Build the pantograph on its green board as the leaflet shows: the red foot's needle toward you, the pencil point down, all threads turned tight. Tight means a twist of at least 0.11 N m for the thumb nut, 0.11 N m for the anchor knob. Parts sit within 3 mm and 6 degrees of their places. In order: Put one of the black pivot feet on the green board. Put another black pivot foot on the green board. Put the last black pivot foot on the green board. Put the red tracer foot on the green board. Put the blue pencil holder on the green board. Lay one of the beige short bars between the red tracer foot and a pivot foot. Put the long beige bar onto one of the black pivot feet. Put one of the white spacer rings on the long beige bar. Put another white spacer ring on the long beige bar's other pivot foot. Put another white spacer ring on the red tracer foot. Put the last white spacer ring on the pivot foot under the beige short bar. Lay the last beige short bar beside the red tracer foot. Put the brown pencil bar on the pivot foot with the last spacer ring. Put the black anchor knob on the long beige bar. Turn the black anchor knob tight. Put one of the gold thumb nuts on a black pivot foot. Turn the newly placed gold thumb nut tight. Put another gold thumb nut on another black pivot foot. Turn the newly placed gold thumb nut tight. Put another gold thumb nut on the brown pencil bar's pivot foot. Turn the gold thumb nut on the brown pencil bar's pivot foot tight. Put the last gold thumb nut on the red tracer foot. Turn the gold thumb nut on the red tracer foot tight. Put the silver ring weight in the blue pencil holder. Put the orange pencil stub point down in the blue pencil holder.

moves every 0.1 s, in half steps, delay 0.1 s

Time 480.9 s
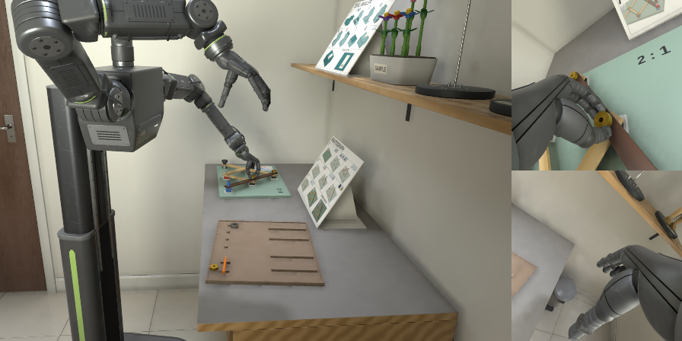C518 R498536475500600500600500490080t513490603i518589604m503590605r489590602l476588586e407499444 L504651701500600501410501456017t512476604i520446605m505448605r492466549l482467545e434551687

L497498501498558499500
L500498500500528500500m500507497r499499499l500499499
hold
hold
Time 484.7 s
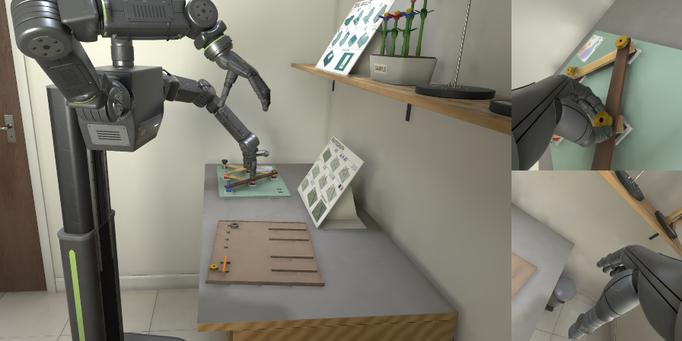C518 R498536475500600500600500490080t513490603i518589604m503590605r489590602l476588586e407499444 L504651701500600500486500401018t514477604i520446605m505447605r492467552l483467547e446555682

L498500499500608500500r500500498
L497500501501608498500r500500498l500500498
L497498501501606498500r500500498l500499498
L497498501500600500500
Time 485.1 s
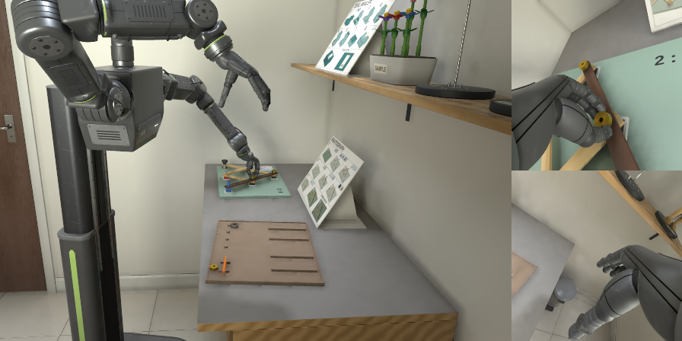C518 R498536475500600500600500490080t513490603i518589604m503590605r489590602l476588586e407499444 L504651701500600501428500430017t514476604i520446605m505447605r492467550l482467545e436552686

L498500499498588499500
L499500502498558499500m500508497r500499499l500499499
hold
L500498500500508500500
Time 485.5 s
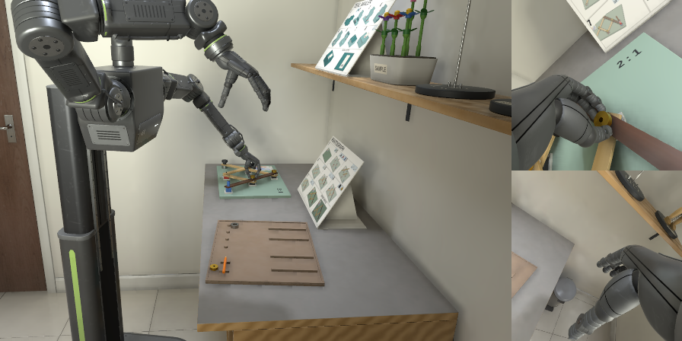C518 R498536475500600500600500490080t513490603i518589604m503590605r489590602l476588586e407499444 L504651701500600500403500477017t513476604i520446605m505447605r492467548l482466543e434551687

hold
Lt499486496r499499499l500499500
hold
Lt499490497i499505498m500506498r500499500
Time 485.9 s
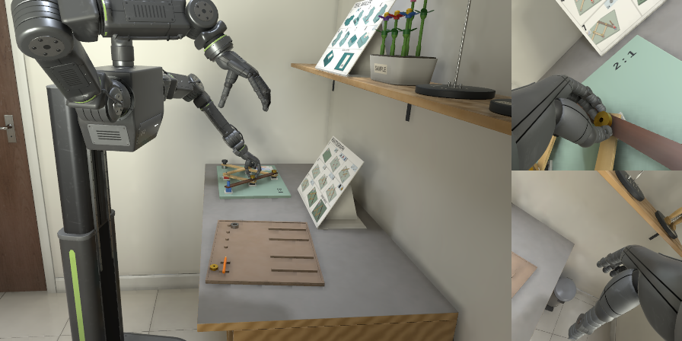C518 R498536475500600500600500490080t513490603i518589604m503590605r489590602l476588586e407499444 L504651701500600500402500481017t513476604i520446605m505447605r492465547l482465543e434551687

Lt500497499i500502499m500502499r501500500l500501500
L497498501500494500500t500501500i500499500m500499500r501501501
L497496501500468500500t500501500i500498500
L497496498500436500500t500501500i500498500m500498500
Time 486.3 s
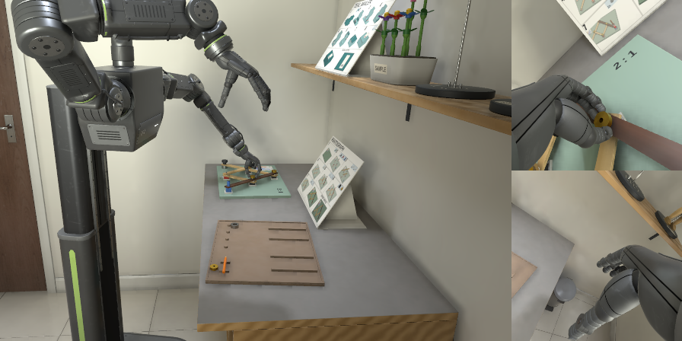C518 R498536475500600500600500490080t513490603i518589604m503590605r489590602l476588586e407499444 L504651701500600500402500480019t513478604i520445605m505446605r492465548l482465543e434551687

L497496498501402498500t500502500i500498500m500498500
L498496496501382498500t500505500i500495500m500493500r500500501l500500501
L499496497501374498500r499500503l501502502
L499498497500370500500t500503500m500496500r499501503l501501504e564520475
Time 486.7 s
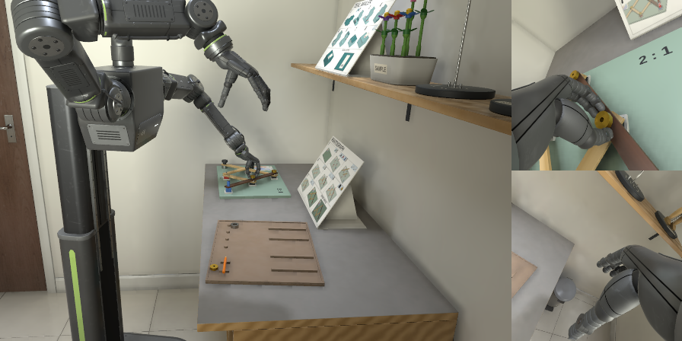C518 R498536475500600500600500490080t513490603i518589604m503590605r489590602l476588586e407499444 L503651701500600500425500434025t513480604i520442605m505443605r492466548l481466543e435552686

L499498497500370500500r499500505
L499498497500370500500r500500504l500500502
L499498497501378503500l500500501
L498500499499392502500r500500502l500500501
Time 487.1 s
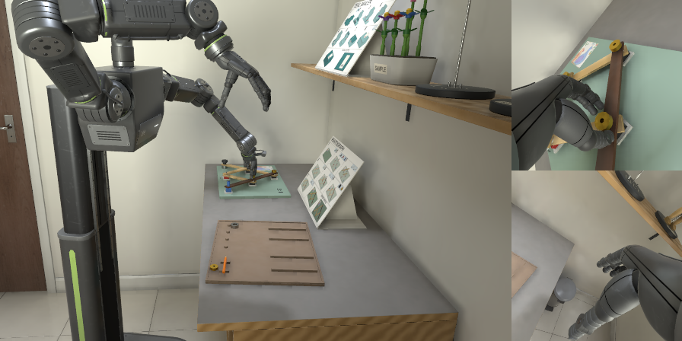C518 R498536475500600500600500490080t513490603i518589604m503590605r489590602l476588586e407499444 L504651701501600500495500400031t513483604i520439605m505439605r491466553l482467547e446556682

L499500497499428502500l500500501
L499500497500464500500l500500501
Ll500500501
Ll500500501
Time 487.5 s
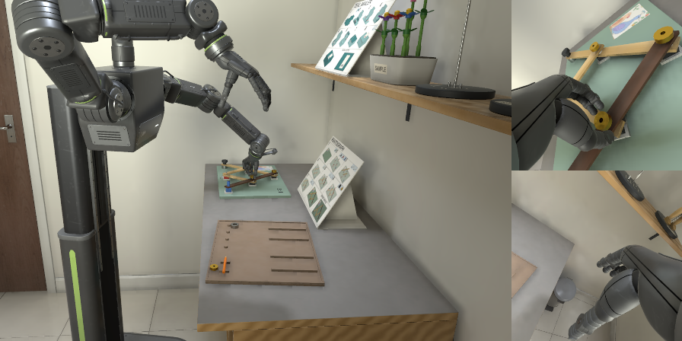C518 R498536475500600500600500490080t513490603i518589604m503590605r489590602l476588586e407499444 L504651701500600500543500410032t513483604i520439605m505439605r492467555l482467548e454560676

Ll500500501
Lt500497500i500502500m500503500l501500501
Lt500495500i500504500m500505500
Lm500505500
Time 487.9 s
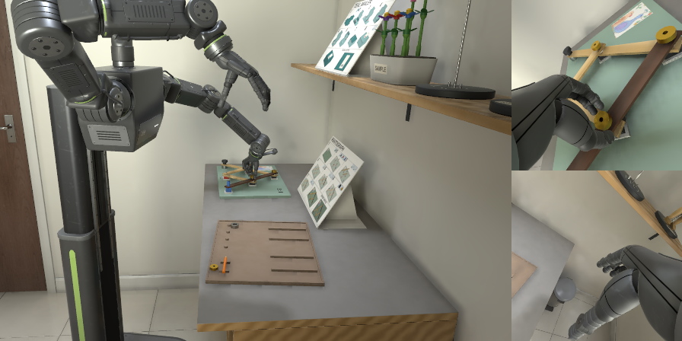C518 R498536475500600500600500490080t513490603i518589604m503590605r489590602l476588586e407499444 L504651701500600500544500410031t513483604i520439605m505439605r492466555l482467549e454560676

L497498501500502500500t500496500i500504500m500506500
Lt500496500i500504500m500506500
Lt500496500i500504500m500506499
Lt500501500i500504500m500500499
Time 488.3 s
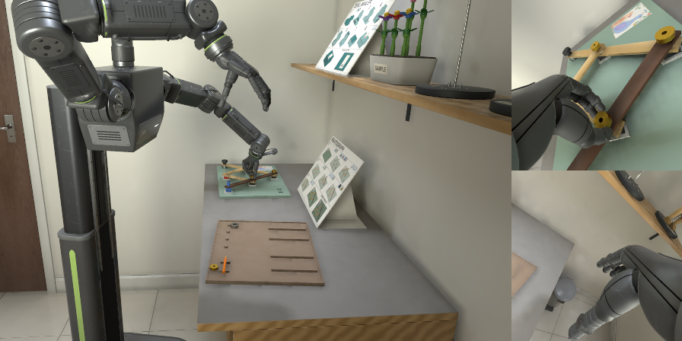C518 R498536475500600500600500490080t513490603i518589604m503590605r489590602l476588586e407499444 L504651701500600500543500410021t513478605i520444605m505445606r492466555l482467549e454560676

Li500504500
L498498499500506500500t500493499i500501500m500504499
L499500497500528500500t501486497i499502499m500507498r500500498l500500498e493488508
L499500497500554500500t500489498m500506499
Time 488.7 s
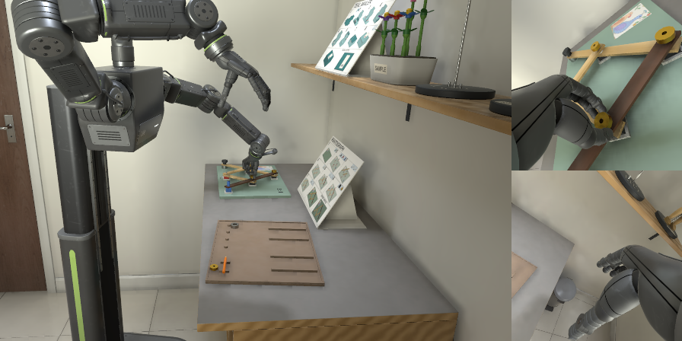C518 R498536475500600500600500490080t513490603i518589604m503590605r489590602l476588586e407499444 L504651701500600500543500409020t513479605i520447605m505446605r492466555l482467549e454560676

L497500498500580500500t500489497i499504499m499506498r500500497
L496500500500596500500m499507497l501500498
L497500498500604500500t500489497i500505498r500500498
L497500498500606500500t500488496i500506498m500508497r500500498l500500498
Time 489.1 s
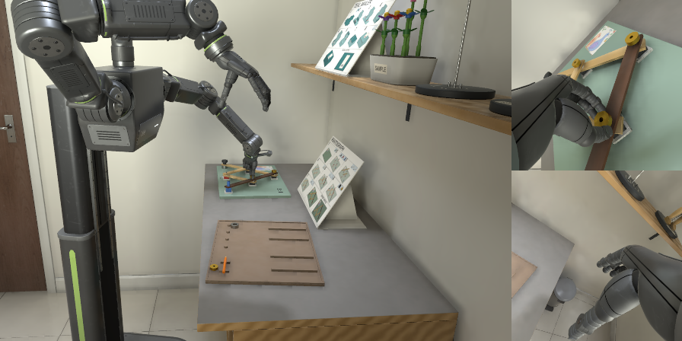C518 R498536475500600500600500490080t513490603i518589604m503590605r489590602l476588586e407499444 L504651701500600500501500400018t514477605i519445605m505447605r492467553l482467547e448556681

L498500499500608500500t499486496i499507498r500500498l500500498
L498500499500608500500r500500498
L497498501499608497500i499507498r500500498l500499498
L497498501499606497500m500508497r500499498
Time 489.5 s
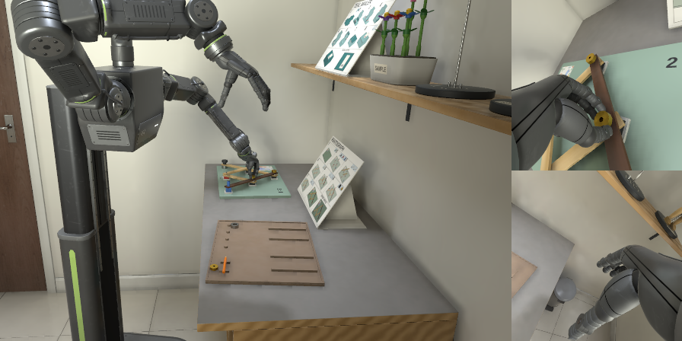C518 R498536475500600500600500490080t513490603i518589604m503590605r489590602l476588586e407499444 L504651701499600501433500426017t514476604i519446605m505447605r492467550l482467545e436552686

L497500501498600499500
L497500501500588500500
L498498499500558500500
L500498500r500499499l500499499
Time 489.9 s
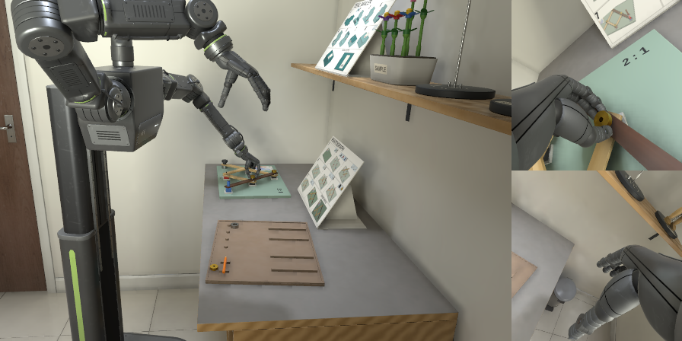C518 R498536475500600500600500490080t513490603i518589604m503590605r489590602l476588586e407499444 L504651701500600500403500476017t514477604i520446605m505448605r492466548l482466543e434551687

hold
Lt499488497i499506499m500507498
Lt498489497i499505499m500506498r500499499
Lt499491498i500504499m500505498
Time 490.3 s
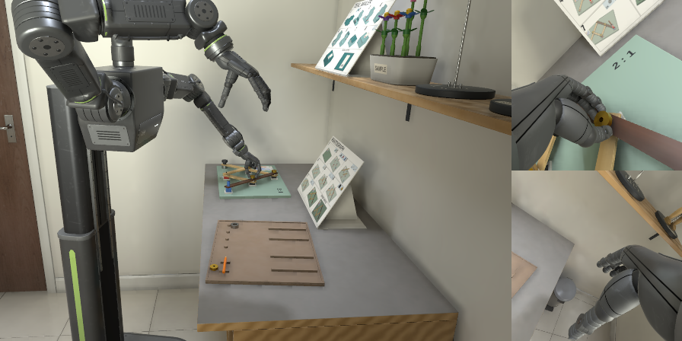C518 R498536475500600500600500490080t513490603i518589604m503590605r489590602l476588586e407499444 L504651701500600500402500482017t514477604i520446605m505447605r492465548l482465543e434551687

Lt500497499i500502499m500502499
L498498499500494500500t501500500i500499500m500500499r500501501
L498496499501468498500t500501500m500499500
L497494498501436498500t500501500i500498500m500498500
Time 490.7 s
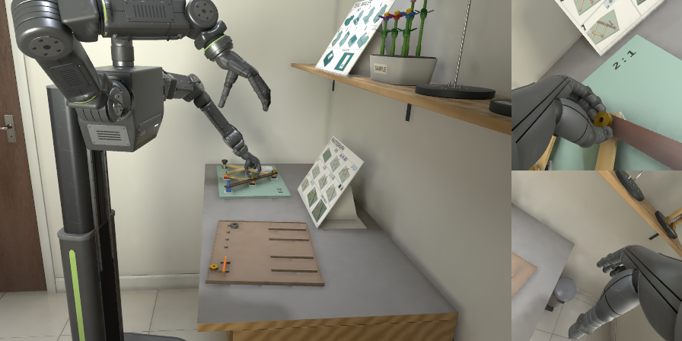C518 R498536475500600500600500490080t513490603i518589604m503590605r489590602l476588586e407499444 L504651701500600500402500480020t514478605i520445605m505446605r492465547l482465543e434551687

L497494498501404498500t500502500i500497500m500498500
L498496499500384500500t500505500i500495500m500493500r500500501l500500501
L498498496500374500500t500504500r500501503l500501503
L498500496500370500500i500497500r500501503l501503503e561522476
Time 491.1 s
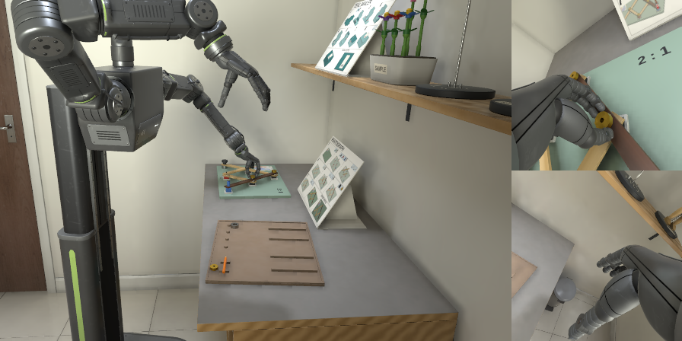C518 R498536475500600500600500490080t513490603i518589604m503590605r489590602l476588586e407499444 L504651701500600500430500429028t513481605i520441605m505441605r492466548l482465543e436553686

L498500496500368500500t499501500r500500505l500502504
L499498497500370500500l500500503
L498500499501378503500l500500503
L498500499501392503500r500500502l501500503e569528455
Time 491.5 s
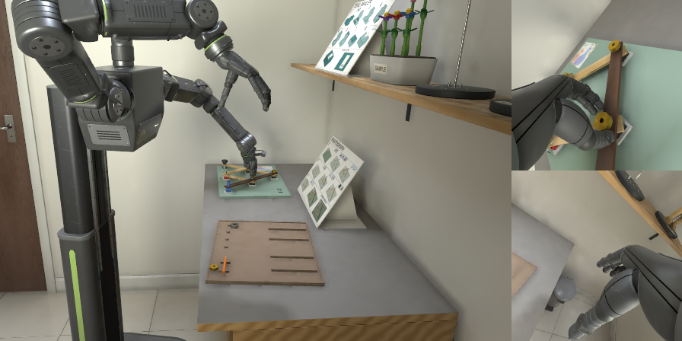C518 R498536475500600500600500490080t513490603i518589604m503590605r489590602l476588586e407499444 L504651701501600500493500400032t513483605i520439605m505438605r492466553l482467547e445556682

L498500496499428502500l500500501
L499498497500464500500l500500501
hold
hold
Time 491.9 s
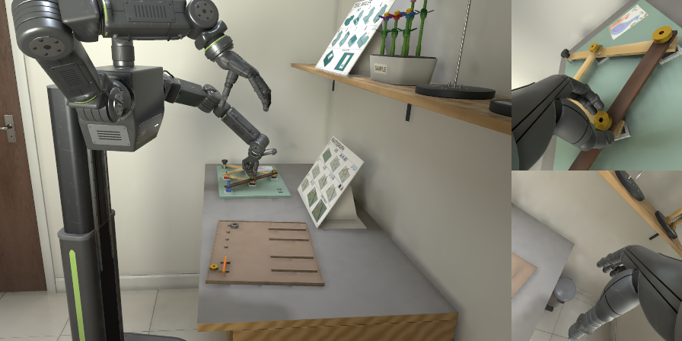C518 R498536475500600500600500490080t513490603i518589604m503590605r489590602l476588586e407499444 L504651701500600500542500409032t512483605i520439605m505438605r492466555l482467549e454560676

hold
Lt500497500i500503500m500503500
Lt500494500i500505500m500505500
Li500505500m500505500
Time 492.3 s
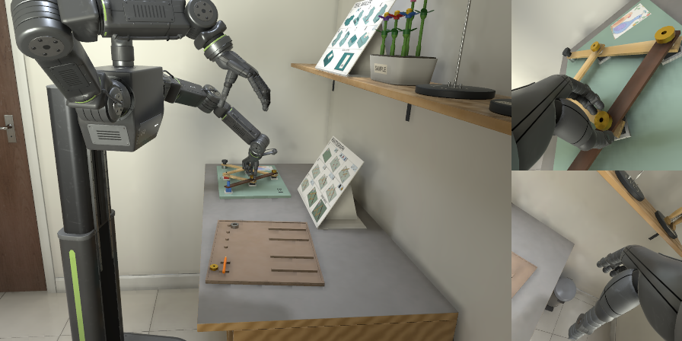C518 R498536475500600500600500490080t513490603i518589604m503590605r489590602l476588586e407499444 L504651701500600500543500410029t513482605i520440605m505440605r492466555l482467550e454560676

L498498499500502500500t500495500i500505500m500505500
Lt500495500i500505500m500505500
Lt500500499i500505500m500506500
Lt500497499i500502499m500502499
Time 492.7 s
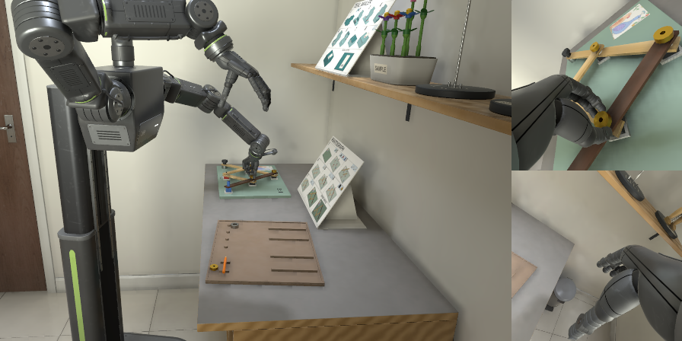C518 R498536475500600500600500490080t513490603i518589604m503590605r489590602l476588586e407499444 L504651701500600500542500409020t513478605i520445606m505445606r492466555l482467550e454560676

L498500499500506500500t501491498i499503499m500503498r500500499l500500499
L498500499500528500500t501484496i499505498m500504497r500500497l501500498
L498500499500554500500t501483495i499506498m500506497
L497500498500580500500i499507498m500507498l501500498
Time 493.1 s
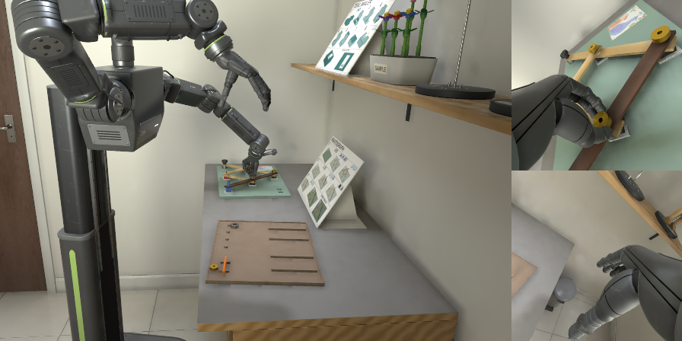C518 R498536475500600500600500490080t513490603i518589604m503590605r489590602l476588586e407499444 L504651701500600500537500407018t513477604i520446605m505446605r492466554l482467549e453560677

L496500500500596500500r499500498l500500498
L496498500500604500500m499508497r499500498
L496500500500606500500t500486496i499508498r500500498l500500498
L497500498500608500500
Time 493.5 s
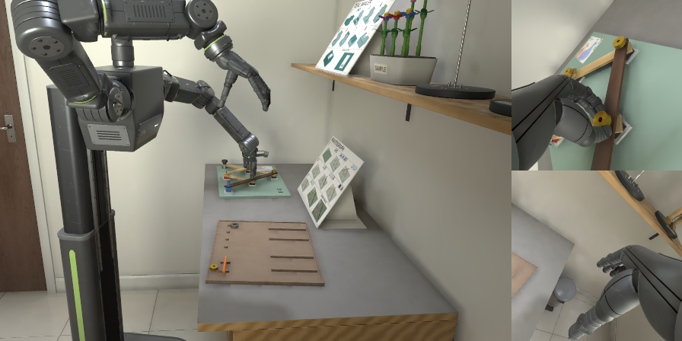C518 R498536475500600500600500490080t513490603i518589604m503590605r489590602l476588586e407499444 L504651701500600500484500401017t513476604i520446605m505446605r492466551l482467547e444556682

L498500499500608500500r500499498l500499498
L497498501498608499500
L497498501498606499500
L497498501498600499500i499507498r500499498l500499499
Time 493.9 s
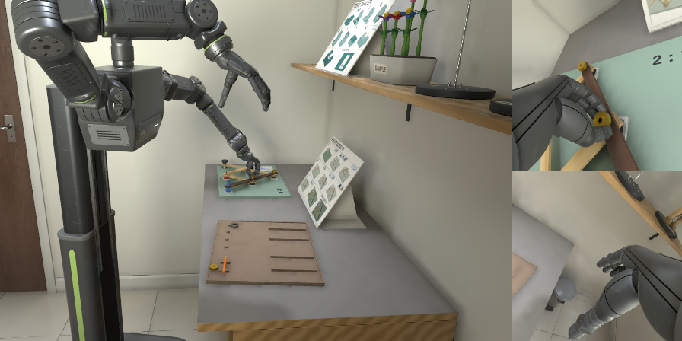C518 R498536475500600500600500490080t513490603i518589604m503590605r489590602l476588586e407499444 L504651701500600500421500438017t513476604i520447605m505446605r492465549l482466544e434552687

L497500501500590500500
L499498502501560498500
hold
hold
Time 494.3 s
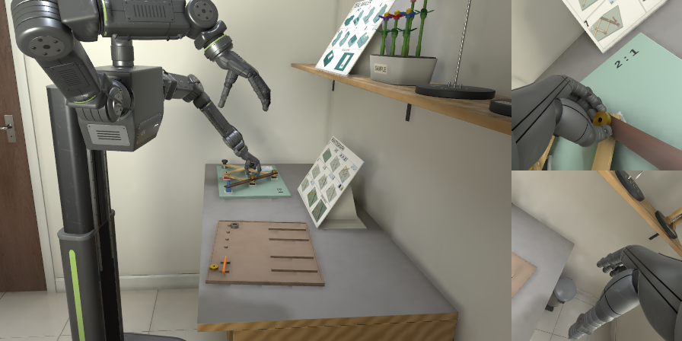C518 R498536475500600500600500490080t513490603i518589604m503590605r489590602l476588586e407499444 L504652701500600500402500480017t513476604i520447605m504446605r492465547l482465543e434551687

hold
hold
Lt499492498i499504499m500503499
L498498499500496500500t500501500i500501500m500501500
L498498499500472500500i500499500m500499500
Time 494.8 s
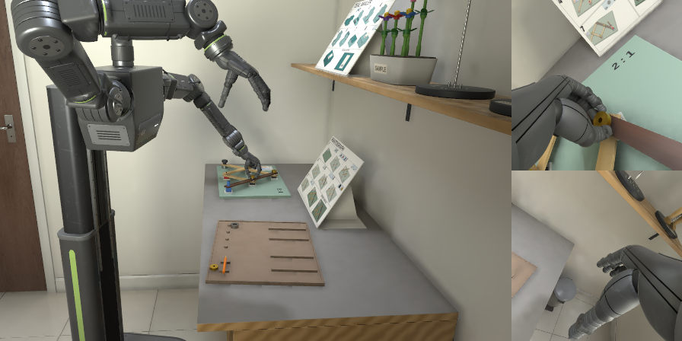C518 R498536475500600500600500490080t513490603i518589604m503590605r489590602l476588586e407499444 L504651701500600501401500483017t513476604i520447605m504446605r492465547l482465543e434551687

L497494501500444500500t500501500i500498500m500498500
L497494501501412498500t500501500i500497500m500497500
L498494499501390498500t500502500i500497500m500497500
L498498496501378498500t500505500i500494500m500495500r500500502l500500501e540516487
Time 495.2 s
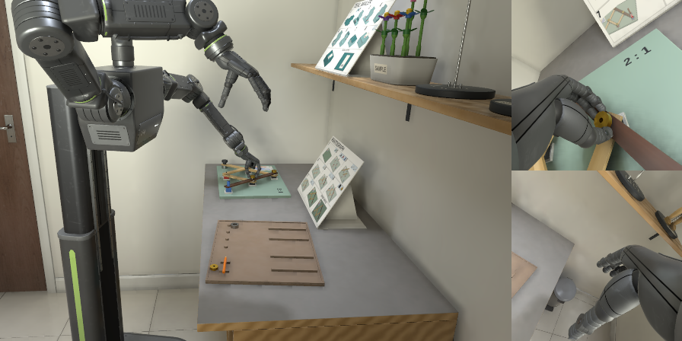C518 R498536475500600500600500490080t513490603i518589604m503590605r489590602l476588586e407499444 L504651701500600500415500448022t513479605i520444606m505443605r492465547l482465543e434552687

L498498496500374500500r500501503l501502503
L500498496500374500500t500503500m501497500r500502504l500501504
L499500497499374502500r500501505
L498502496499382502500l500500501e575528461
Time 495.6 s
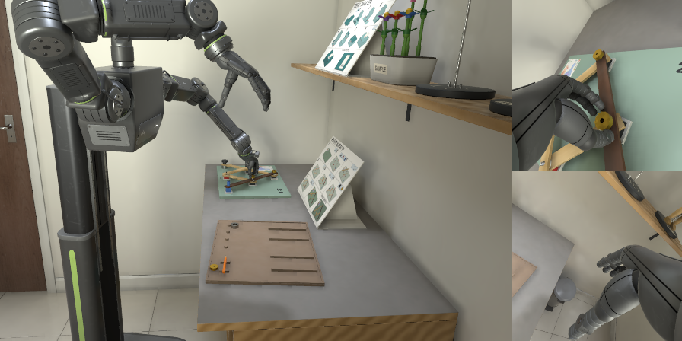C518 R498536475500600500600500490080t513490603i518589604m503590605r489590602l476588586e407499444 L504651701501600500466500406031t513483605i520439606m505439605r492466550l482467546e441555684

L498500496499396502500r500499503l500500501
L499498497502430501500r500500502l501501503
Ll500500501
Ll500500501
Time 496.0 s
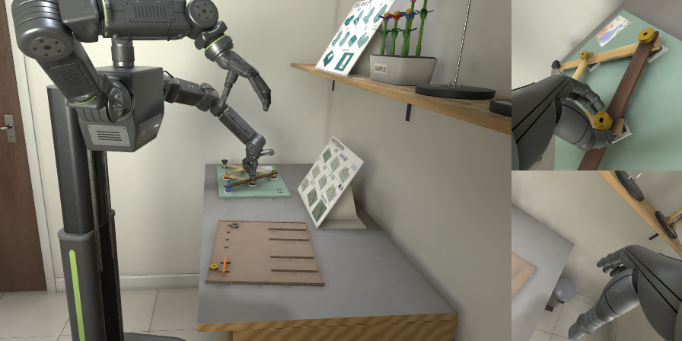C518 R498536475500600500600500490080t513490603i518589604m503590605r489590602l476588586e407499444 L504651701500600500529500404032t513483605i520438606m505439605r492466554l482467548e451559678

Ll500500501
hold
Lt500497500i500504500m500503500
Lt500495500i500506500m500505500
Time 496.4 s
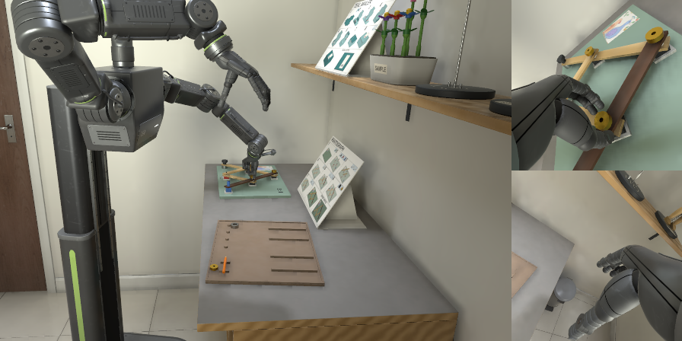C518 R498536475500600500600500490080t513490603i518589604m503590605r489590602l476588586e407499444 L504651701500600500533500406032t513483605i520438606m505439605r492466555l482467550e452560678

Lt500495500i500506500m500505500
Lt500495500i500506500m500505500
Lt500496500i500506500m500505500
L498498499500502500500t500496500i500506500m500505500
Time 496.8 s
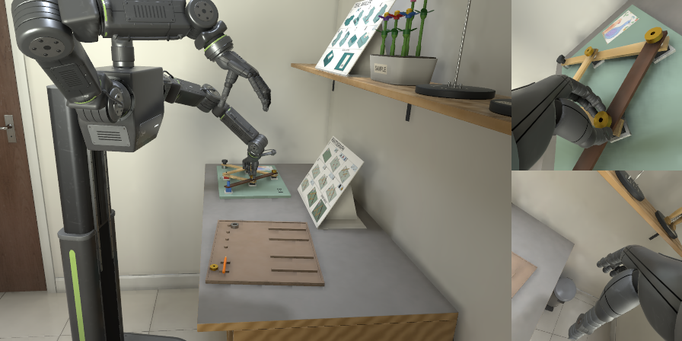C518 R498536475500600500600500490080t513490603i518589604m503590605r489590602l476588586e407499444 L504651701500600500533500406020t513478605i520445606m505444606r492466555l482467550e452560677

Lt500497499i499503499m500502499
Lt500490497i499504498m500503498r500500499l500500499
L498500499500506500500t501484495i499506497m499505497r500500497l501500498
L498500499500532500500m499506497
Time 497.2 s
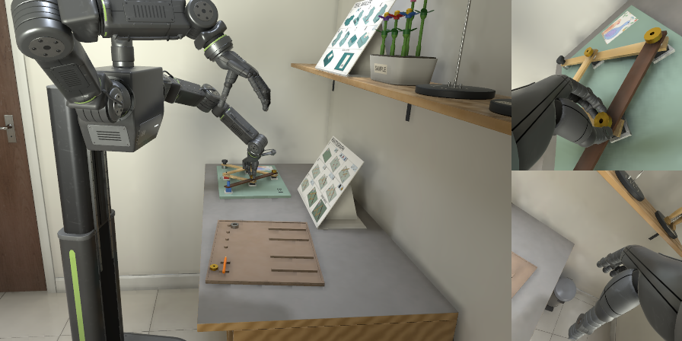C518 R498536475500600500600500490080t513490603i518589604m503590605r489590602l476588586e407499444 L504651701500600500532500405018t513477604i520447606m506446605r492466555l482467550e452560678

L497500498500564500500t501485496i499508498m500508498l501500498
L496500500500594500500m500507498r500500498l501500498
L496500500500612500500r500500498
L496500500500622500500r500500498l500500498
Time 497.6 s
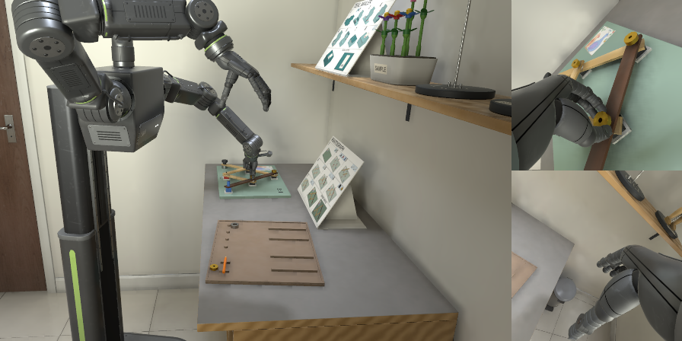C518 R498536475500600500600500490080t513490603i518589604m503590605r489590602l476588586e407499444 L504651701500600501492501400016t514476604i520447606m505446605r492466552l483467547e444556682

L496500500500626500500
L496498500498628499500m500507497r500500498l500500498
L498498499498624499500
L497500501498612499500
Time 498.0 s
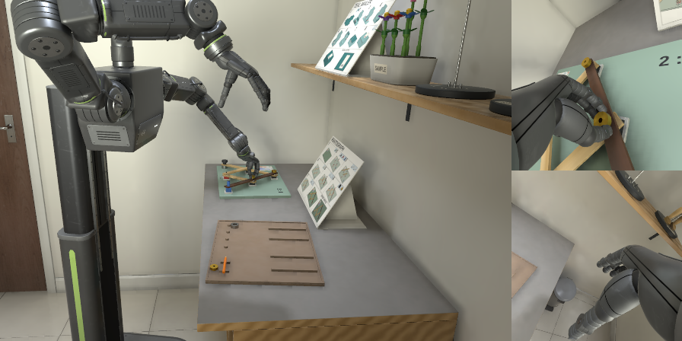C518 R498536475500600500600500490080t513490603i518589604m503590605r489590602l476588586e407499444 L504651701500600501432500427016t514476604i520447606m505446605r492466550l482467545e436553686

L496502500500598500500r499499499l500499499
L497500501500568500500
L499498502499536497500
hold
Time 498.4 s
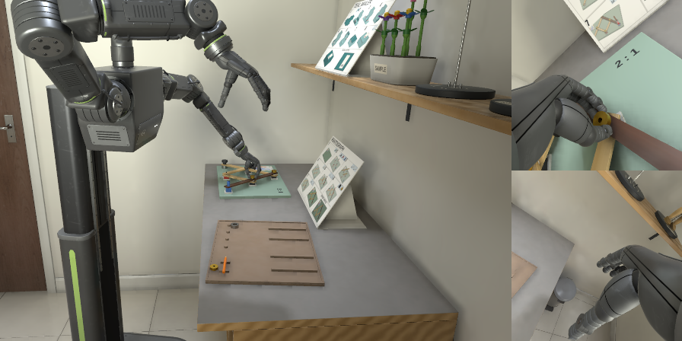C518 R498536475500600500600500490080t513490603i518589604m503590605r489590602l476588586e407499444 L504652700500600500402500480016t514476604i520447606m505446605r492466548l482466544e434551687

Lt499486495r500499499l500499499
hold
Lt499487496m500506498
Lt500494499i499503499m500503499
